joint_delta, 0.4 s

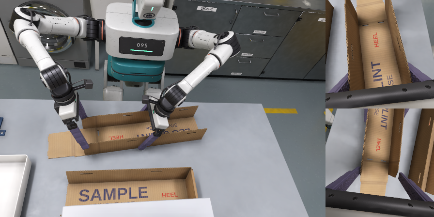R joints 131 41 -123 82 -51 74 -68, 545 -216 939, 15 28 -95, 97 12 20, 128. L joints 127 16 -129 85 -33 52 -41, 511 -6 876, 5 -41 -91, -99 -13 0, 120. Torso joints 196. Base. Camera 1046 -98 1775, -59 18 -79, 8 98 16

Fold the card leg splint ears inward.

R442434505393550593480464 L498500499500499498499494 B500500500
